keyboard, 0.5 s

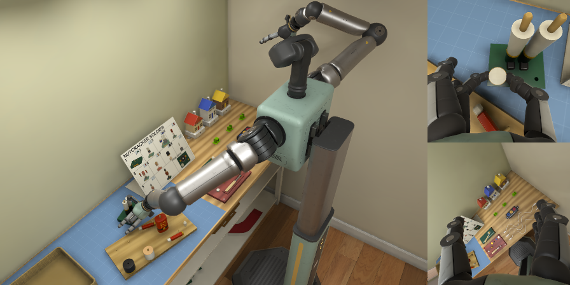R 286 737 1665, -44 77 47, 90 37 24, 126, tips 0 -75 145, 23 74 147, 0 74 147, -23 74 147. L -446 1319 1045, -62 76 20, 36 5 93, 23, tips 0 19 143, 23 -78 144, 0 -22 146, -23 -82 144. Base. Camera 1366, -2 64 77, 100 4 0

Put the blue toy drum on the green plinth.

L> a1 s2 i2 l1 x15
